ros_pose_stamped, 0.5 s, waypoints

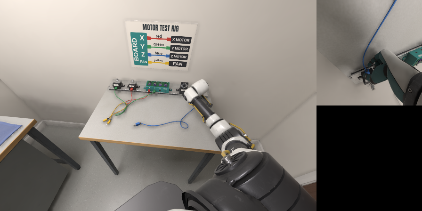R 456 -662 38, 20 -88 -43, 40 48 -79, 14, tips 15 27 125, 15 68 125, 7 43 73, -10 40 65, -22 39 57. Base. Head -34 45. Camera 76 -52 631, 56 -40 -72, -56 -83 2
pose: {position: {x: 0.4557, y: -0.6623, z: 0.0378}, orientation: {x: 0.122, y: 0.837, z: -0.498, w: 0.193}}
gripper: {position: 0.0139}
thumb: {thumb_x: 0.0150, thumb_y: 0.0267, thumb_z: 0.1246}
index: {index_x: 0.0148, index_y: 0.0677, index_z: 0.1252}
middle: {middle_x: 0.0066, middle_y: 0.0435, middle_z: 0.0732}
ring: {ring_x: -0.0103, ring_y: 0.0403, ring_z: 0.0654}
little: {little_x: -0.0217, little_y: 0.0393, little_z: 0.0573}
base: {forward: 0.0000, left: 0.0000, turn_left: 0.000}
head: {pan: -0.598, tilt: 0.777}

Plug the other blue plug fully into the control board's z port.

pose: {position: {x: 0.4357, y: -0.5778, z: 0.1025}, orientation: {x: 0.149, y: 0.850, z: -0.455, w: 0.219}}
gripper: {position: 0.0125}
thumb: {thumb_x: 0.0150, thumb_y: 0.0270, thumb_z: 0.1248}
index: {index_x: 0.0148, index_y: 0.0657, index_z: 0.1251}
middle: {middle_x: 0.0066, middle_y: 0.0436, middle_z: 0.0738}
ring: {ring_x: -0.0103, ring_y: 0.0403, ring_z: 0.0659}
little: {little_x: -0.0208, little_y: 0.0394, little_z: 0.0598}
base: {forward: -0.0001, left: 0.0001, turn_left: 0.000}
